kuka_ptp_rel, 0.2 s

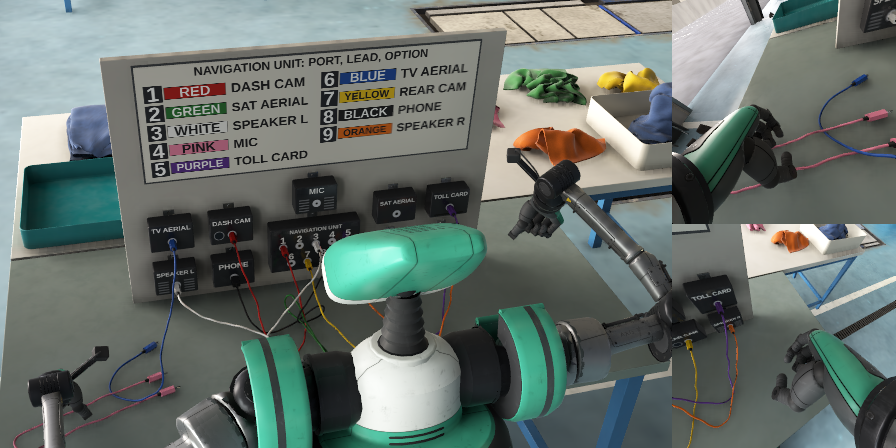R joints 143 92 -108 117 -98 91 -97, 457 -391 256, 12 40 -91, 62 -75 -25, 9, tips 18 30 106, 17 65 108, 7 43 74, -10 40 66, -22 39 59. L joints 118 117 -120 109 -100 39 -154, 406 521 24, 13 -29 -95, -90 -43 0, 14, tips 17 -27 106, 17 -68 108, 6 -43 74, -10 -40 66, -21 -39 60. Torso joints 204. Base. Camera -828 367 1272, 79 -23 -57, -25 -97 3

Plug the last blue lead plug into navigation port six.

R: PTP_REL {A1 -0.06, A2 -0.13, A3 -0.07, A4 -0.14, A5 0.00, A6 -0.10, A7 -0.01}
R: GRIP(9.6)
L: PTP_REL {A1 -0.20, A2 -2.87, A3 -1.85, A4 -0.54, A5 -2.13, A6 -1.97, A7 3.73}
L: GRIP(13.7)
